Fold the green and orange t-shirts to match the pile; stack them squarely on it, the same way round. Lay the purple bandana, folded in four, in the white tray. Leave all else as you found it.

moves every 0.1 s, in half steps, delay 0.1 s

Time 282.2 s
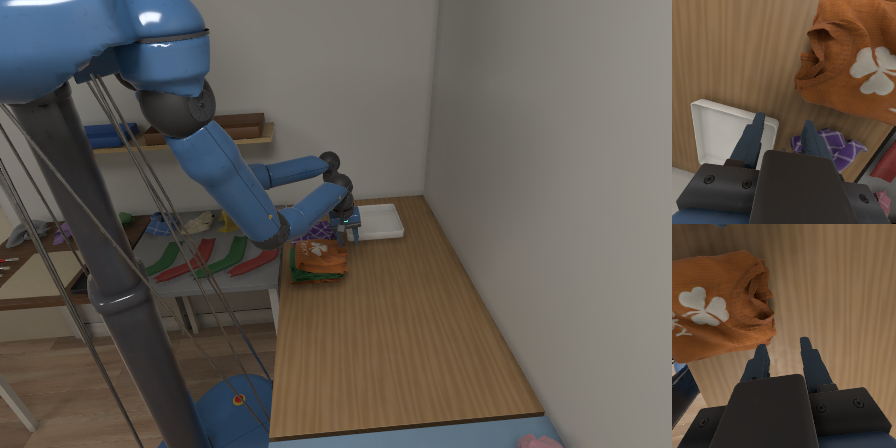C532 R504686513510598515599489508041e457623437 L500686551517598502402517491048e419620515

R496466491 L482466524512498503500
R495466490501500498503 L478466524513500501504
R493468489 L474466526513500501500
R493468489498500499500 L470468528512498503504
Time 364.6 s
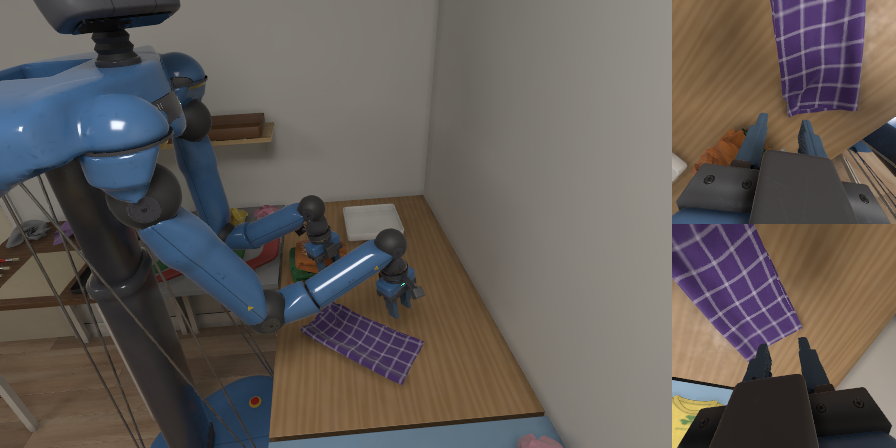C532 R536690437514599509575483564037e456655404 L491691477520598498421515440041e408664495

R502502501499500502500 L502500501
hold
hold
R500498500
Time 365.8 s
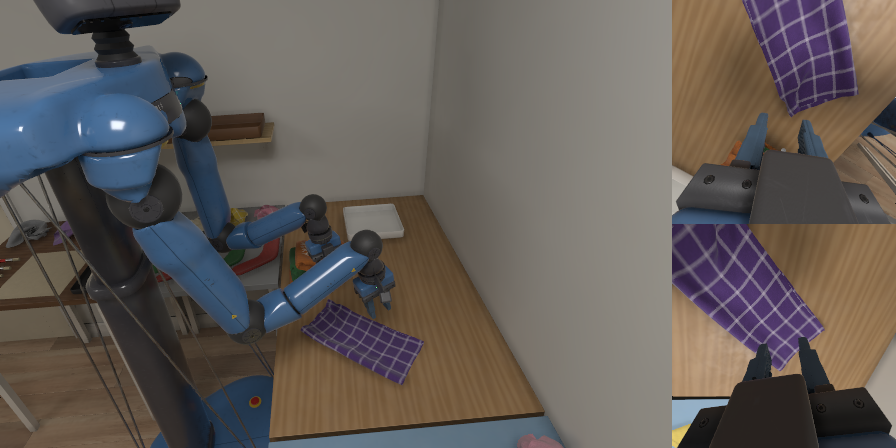C532 R519691438515598509591483538037e442661400 L490692477517598492407513465041e408664495

R438510508505532503500 L496512500502532501500
R440510509503532502500 L496512500502532501500
R440510509503532502500 L496514500501532503500
R440510512506532502500 L496516500499532502500
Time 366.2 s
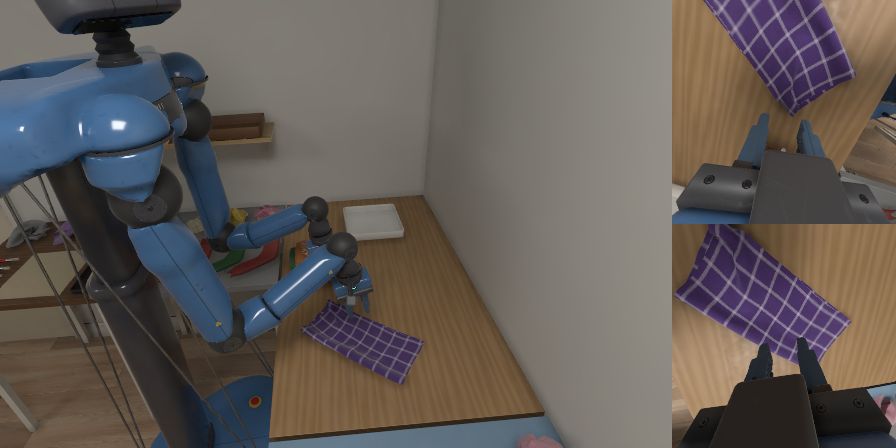C532 R505694440516598509598483514034e432663397 L489695477513599489401512490038e408664495

R439512514506532502500 L496516500499532502500
R438514515505532503500 L496518500502532501500
R434518518504534505500 L497520501502532501500
R432522521504534505500 L496522500501532503500
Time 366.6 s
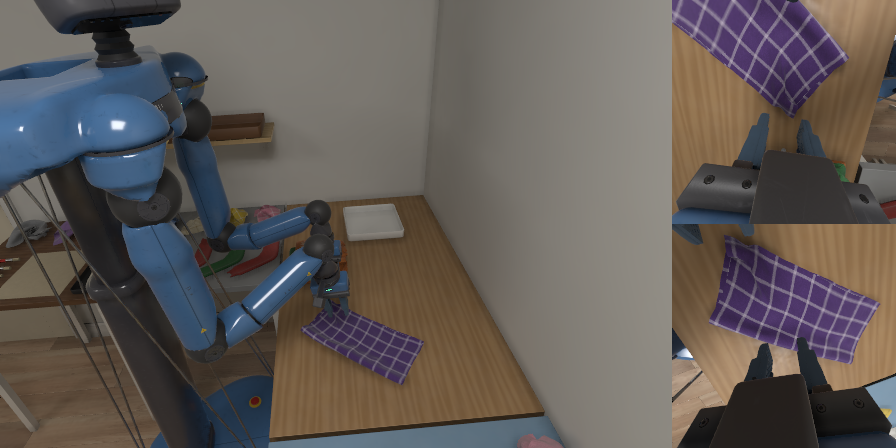C532 R491697443516598508598485488034e422664391 L488699477509599487402511515038e408664495

R435524525504534505500 L496522500499532502500
R436526526503534502500 L496522500499532502500
R442530525503534502500 L494524501501530503500
R450532523504534505497 L496524500502530501497
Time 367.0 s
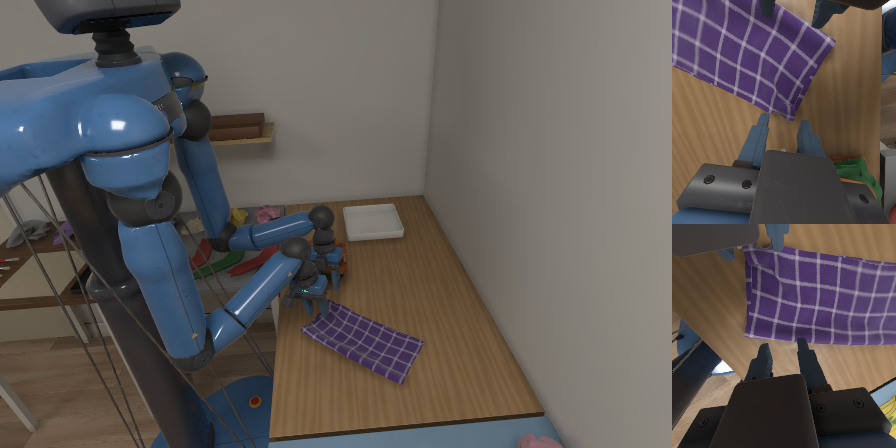C532 R479702448516598507593487466034e418664387 L488704477504599485407509535038e408664495

R464534520504534505500 L496526500500532500497
R475536517505532503500 L496528500499530502500
R484544514502520504500 L496538500501518503500
R491550511 L497546498502506501497
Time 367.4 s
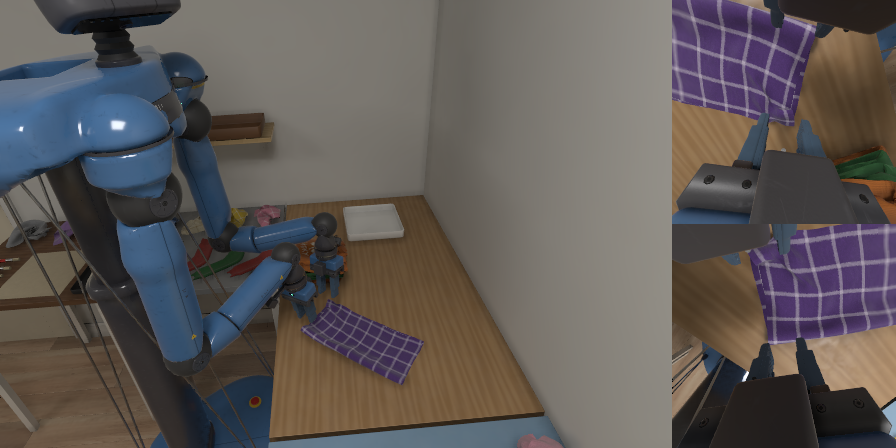C532 R471712452515599505582491444031e416664385 L486712477499599485417508556035e408664495

R496548510501500503500 L497548498502502501500
R497544505502500504500 L498546499502500501500
R499534502501500503500 L498536499
R500524500 L500526500
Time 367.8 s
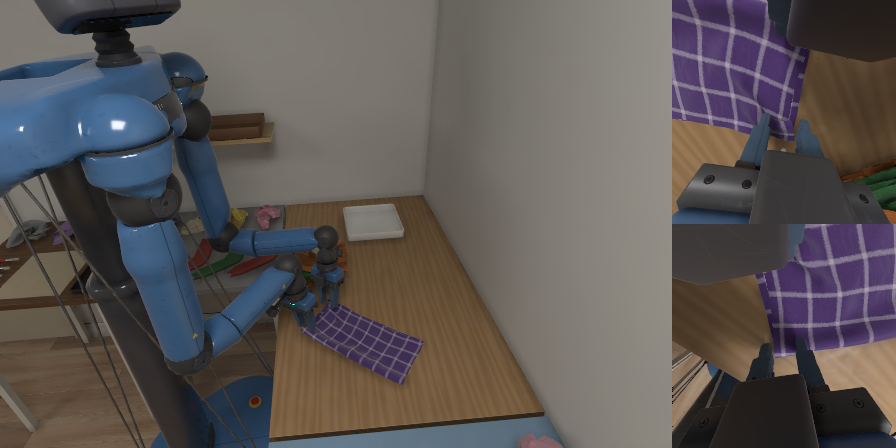C532 R470721454513599505582493443031e417664385 L486721476498599486418506557035e408664495

R500518500 L500518500
R500516500 L500514500
R500510500 L500510500
R500506500 L500506500
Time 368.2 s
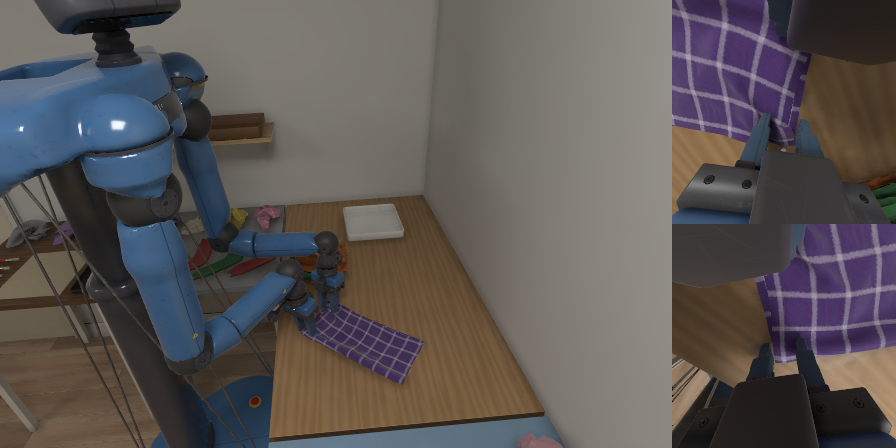C532 R470725454513599505582493443031e417664386 L486725476498599486418506556035e408664495

hold
hold
R500506500500500500497 L500506500500500500497
hold
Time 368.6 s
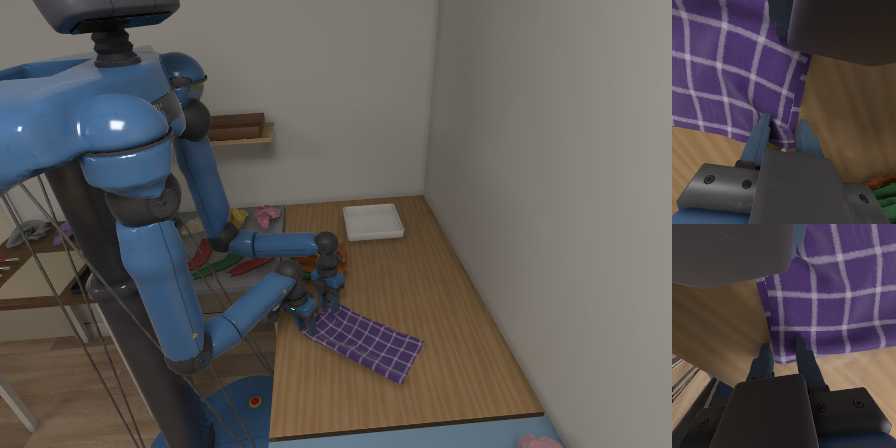C532 R470725454513599505582493443031e417664386 L486725476498599487418506556035e408664495

hold
R500506500500500500496
hold
R503504499500500500503
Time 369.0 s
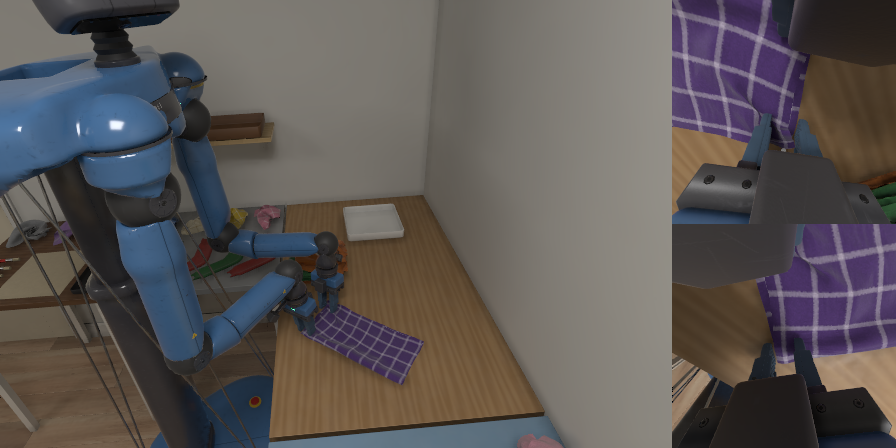C532 R470725454512599506582493443027e417664386 L486725476498599487418506556032e408664495

L503504499497500501497
hold
R500504500500500500494 L504504498498500499496
R502504501500500500495 L505504496
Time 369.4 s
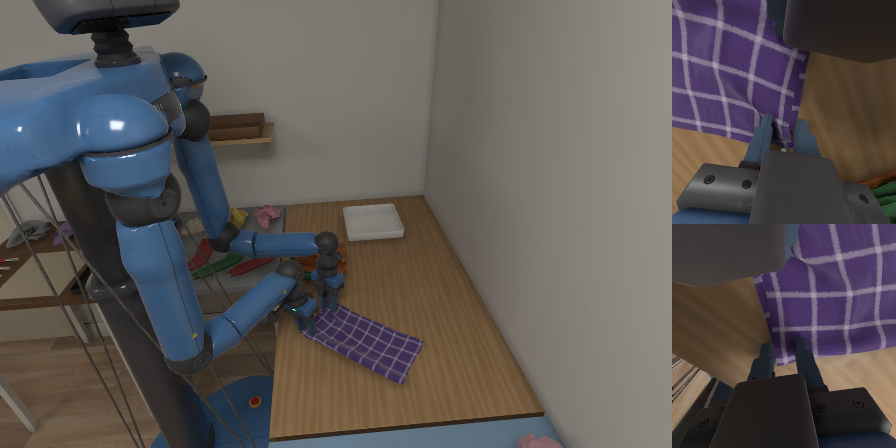C532 R470725454512599505582493443029e417664386 L486725476497599487418505556026e408664495

hold
hold
L504504498
R504504498
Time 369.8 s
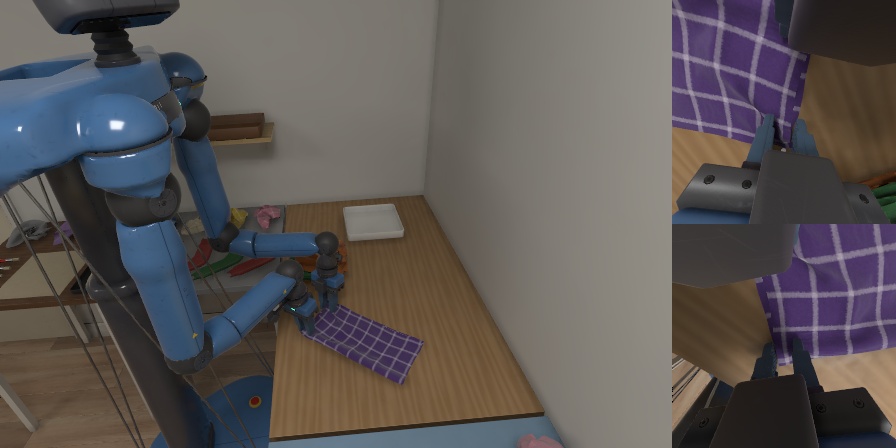C532 R470725454512599505582493443024e417664386 L486725476497599487418505556026e408664495

R503504499499500497497 L504504498498500499497
hold
R504504498500500500500 L505504496
hold
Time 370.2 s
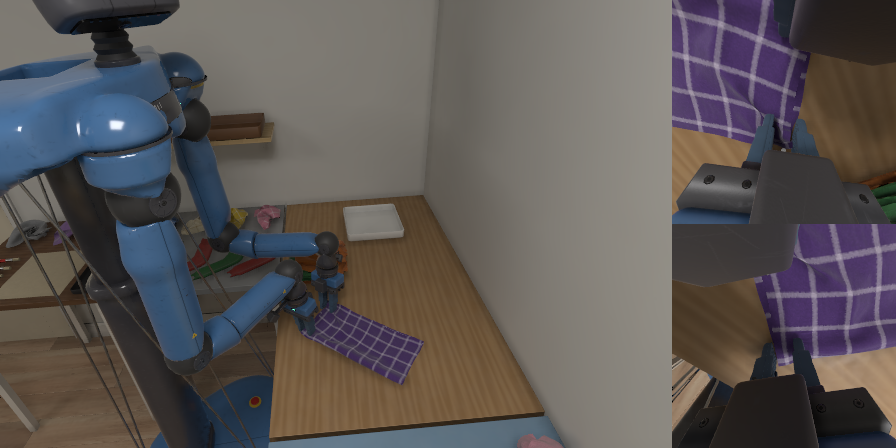C532 R470725454513599505582493443025e417664386 L486725476497599487418505556026e408664495

hold
hold
R503504499498500499497 L504504498498500499496
hold
R504504498
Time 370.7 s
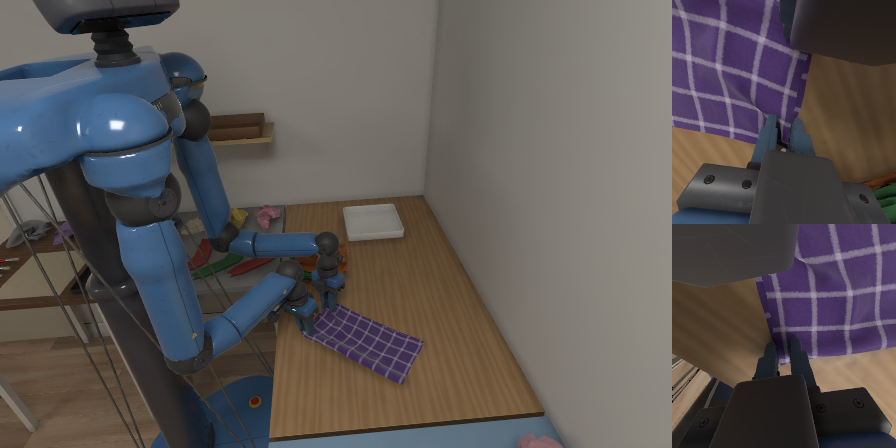C532 R470725454512599505582493443019e417664386 L486725476498599487418506556020e409664495

R504504498501500498497 L503504499498500499496
L504504498
hold
R504504498498500499497 L501504498500500500497
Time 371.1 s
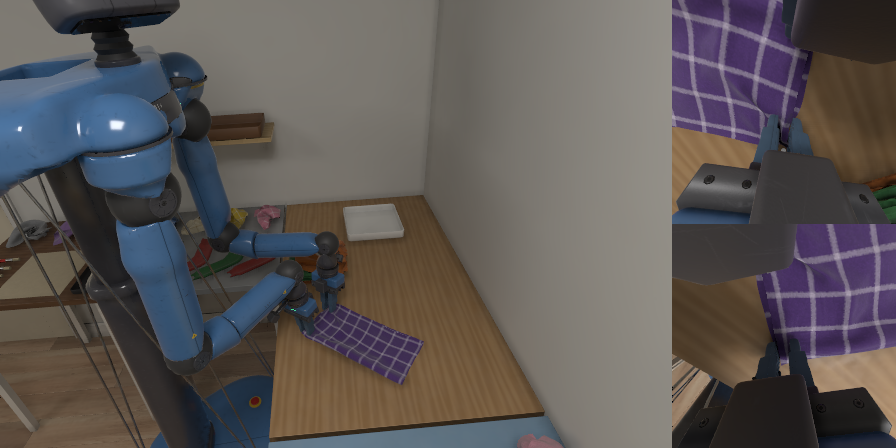C532 R470725454512599506582493443016e417664385 L486725476498599486418506556017e408664495

hold
R504504498500500500500 L501504498
R504504498500500500493 L501504498499500502493
R504504498498500499493 L501504498499500502493
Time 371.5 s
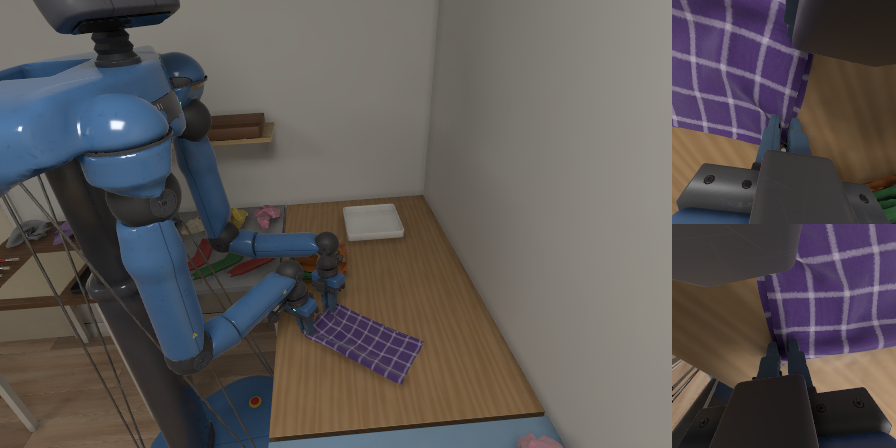C532 R471725454512599506582493443007e417664386 L487725476499599486418507556008e409664495

R503504499500500500495
hold
hold
hold
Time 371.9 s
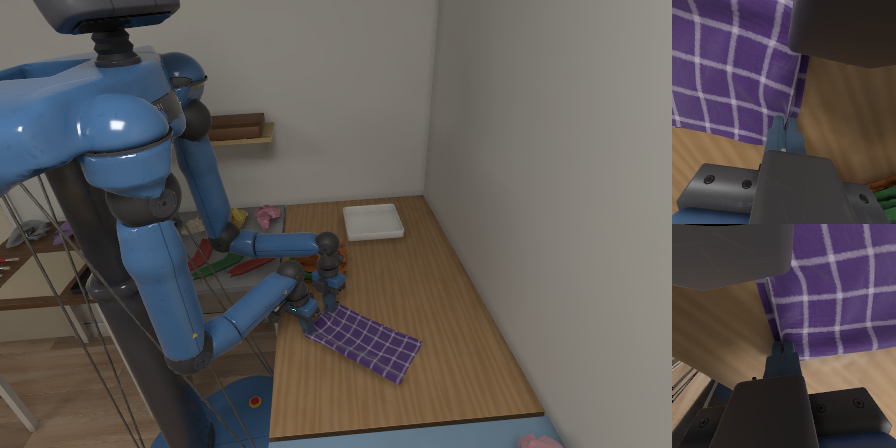C532 R471725454512599506582493443002e417664386 L487725475499599486418507556004e409664495

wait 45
R501504498 L503504499
hold
R502504497
hold
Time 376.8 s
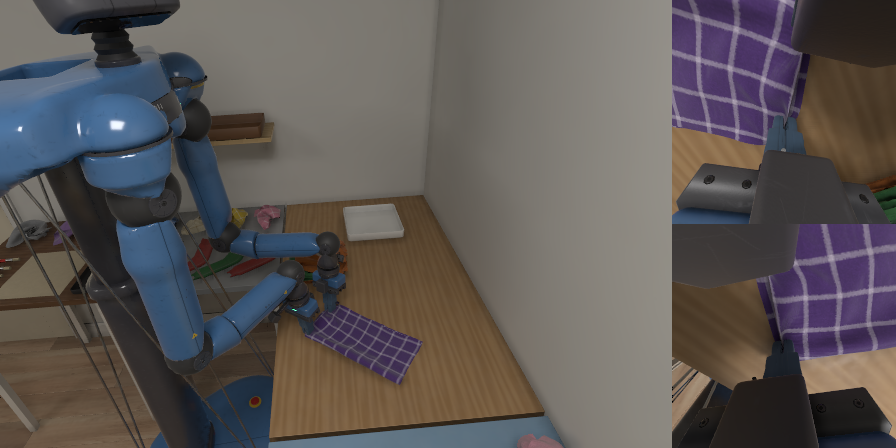C532 R471725453513599506582493443002e417664386 L487725475498599486418507556004e409664495

R501504498
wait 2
R502492497498500499500 L503492499500500500500
R505480496 L505480496
R508472495498500499500 L506474494499500497495
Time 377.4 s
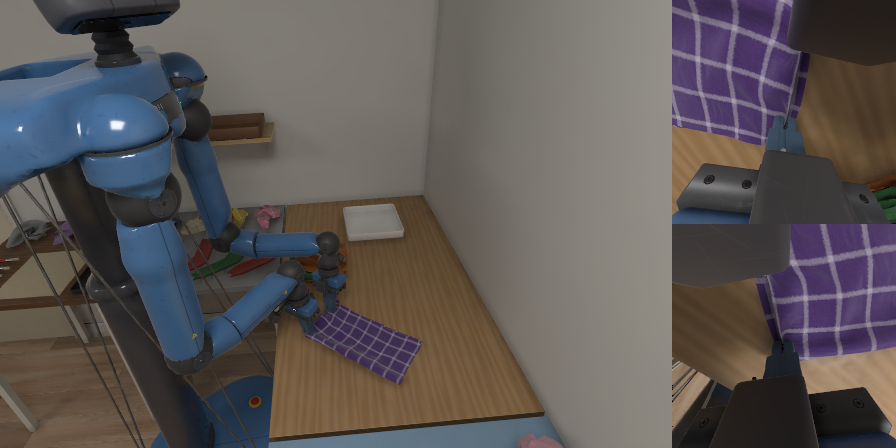C532 R472724453513599505582492443002e417664386 L487724475498599486418507556003e409664495

R509470494 L506472494
R509470494499500497500 L509472494498500499500
R510472492498500496500 L511472493
R513474491 L511472493498500499500
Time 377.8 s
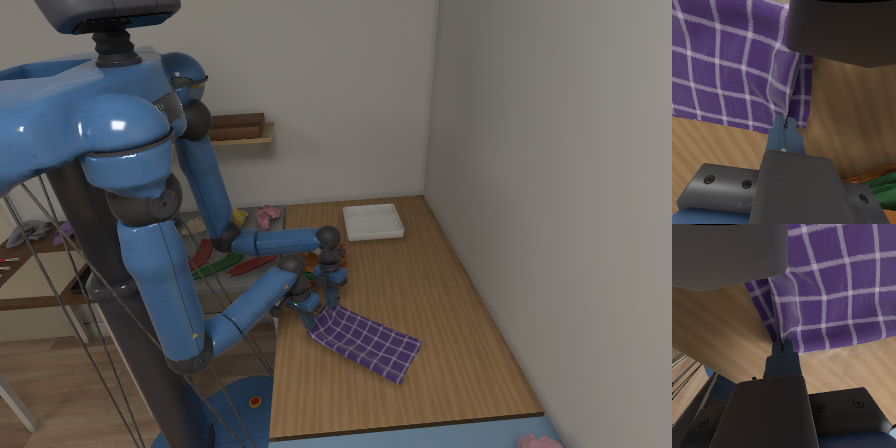C532 R474717452515599504582490443002e417664386 L489717474500599485418508556002e411664495

R515474491498500499500 L514472490
R515472491498500499500 L515472488497500498500
R516470489498500496500 L517472487498500496500
R519470486498500496500 L519470488498500496500
